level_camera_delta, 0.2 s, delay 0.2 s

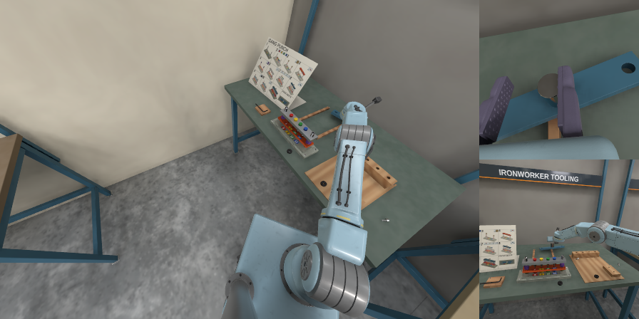R 684 609 701, 74 46 48, 54 2 -84, 48. Camera 700, 0 84 54, 100 0 0

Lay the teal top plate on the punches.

R501530497498500501500
